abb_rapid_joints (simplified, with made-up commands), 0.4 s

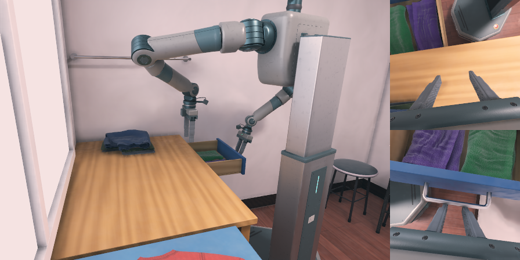R joints 43 33 -99 77 60 -33 -21, 492 -162 663, 8 31 -95, 97 -25 0, 39. L joints 77 60 -124 129 51 -60 -23, 384 316 903, 4 -2 -100, -97 26 -4, 77. Torso joints 896. Base. Camera -727 1044 1335, 79 -54 -28, -56 -83 3
T_ROB_R: MoveAbsJ [43.2,33.4,-98.6,77.2,60.3,-33.4,-21.1], v10, fine, tool0;
T_ROB_R: g_MoveTo 38.8;
T_ROB_L: MoveAbsJ [77.3,60.2,-124.0,128.6,50.8,-59.9,-23.4], v10, fine, tool0;
T_ROB_L: g_MoveTo 76.7;
Set_torso [896.1];
Set_base [0.0,0.0,0.0];

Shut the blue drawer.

T_ROB_R: MoveAbsJ [42.9,27.0,-96.9,73.8,59.0,-34.2,-18.9], v150, fine, tool0;
T_ROB_R: g_MoveTo 38.7;
T_ROB_L: MoveAbsJ [77.3,60.2,-124.1,128.5,50.8,-59.8,-23.6], v10, fine, tool0;
Set_base [0.0,-0.2,0.0];
